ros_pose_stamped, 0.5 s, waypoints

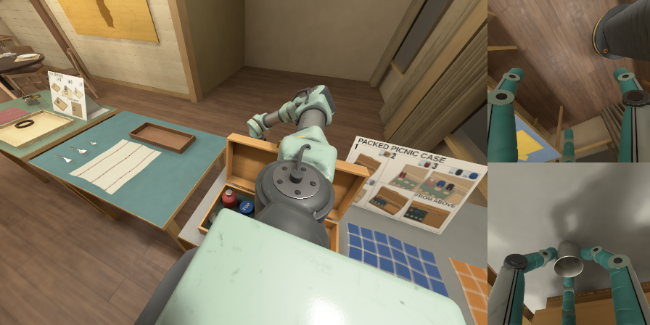R 231 -638 845, -6 13 -99, -78 61 12, 42, tips 0 -29 146, 25 15 146, -25 14 146. L 123 597 1196, 0 0 -100, 0 -100 0, 142, tips 0 82 147, 71 -41 147, -71 -41 147. Base. Head -67 46. Camera 55 -75 1481, 27 -64 -72, -92 -39 0
right_pose: {position: {x: 0.2306, y: -0.6382, z: 0.8445}, orientation: {x: -0.434, y: 0.898, z: 0.070, w: 0.003}}
right_gripper: {position: 0.0418}
right_thumb: {thumb_x: 0.0000, thumb_y: -0.0289, thumb_z: 0.1463}
right_index: {index_x: 0.0249, index_y: 0.0148, index_z: 0.1463}
right_middle: {middle_x: -0.0251, middle_y: 0.0144, middle_z: 0.1465}
left_pose: {position: {x: 0.1232, y: 0.5969, z: 1.1965}, orientation: {x: 1.000, y: 0.000, z: -0.001, w: 0.000}}
left_gripper: {position: 0.1421}
left_thumb: {thumb_x: 0.0000, thumb_y: 0.0820, thumb_z: 0.1466}
left_index: {index_x: 0.0711, index_y: -0.0411, index_z: 0.1465}
left_middle: {middle_x: -0.0711, middle_y: -0.0410, middle_z: 0.1465}
base: {forward: 0.0000, left: 0.0000, turn_left: 0.000}
head: {pan: -1.166, tilt: 0.799}

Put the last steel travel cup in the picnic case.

right_pose: {position: {x: 0.2305, y: -0.6382, z: 0.8446}, orientation: {x: -0.434, y: 0.898, z: 0.070, w: 0.003}}
right_gripper: {position: 0.0215}
right_thumb: {thumb_x: 0.0000, thumb_y: -0.0172, thumb_z: 0.1425}
right_index: {index_x: 0.0103, index_y: 0.0062, index_z: 0.1406}
right_middle: {middle_x: -0.0105, middle_y: 0.0058, middle_z: 0.1408}
left_pose: {position: {x: 0.1230, y: 0.5969, z: 1.1965}, orientation: {x: 1.000, y: 0.000, z: -0.001, w: 0.001}}
base: {forward: -0.0001, left: 0.0000, turn_left: 0.000}
head: {pan: -1.164, tilt: 0.798}
